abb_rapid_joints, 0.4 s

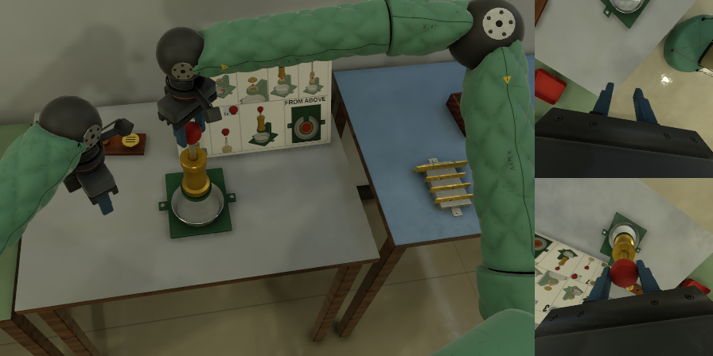R joints 127 21 -112 95 -57 81 44, 744 39 301, 0 0 -100, -36 93 0, 43. L joints 113 53 -92 111 109 -100 -25, 686 250 292, 0 0 -100, -100 -10 0, 36. Torso joints 461. Camera 139 275 1085, 46 -33 -82, -51 -86 6
T_ROB_R: MoveAbsJ [126.8,20.6,-111.8,94.9,-56.8,81.2,44.3], vmax, fine, tool0;
T_ROB_R: g_MoveTo 43.5;
T_ROB_L: MoveAbsJ [113.2,53.0,-92.2,111.3,108.7,-100.0,-24.7], vmax, fine, tool0;
T_ROB_L: g_MoveTo 35.5;
Set_torso [461.0];

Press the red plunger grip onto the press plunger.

T_ROB_R: MoveAbsJ [126.5,20.7,-111.9,95.4,-57.2,80.8,44.6], vmax, fine, tool0;
T_ROB_R: g_MoveTo 33.5;
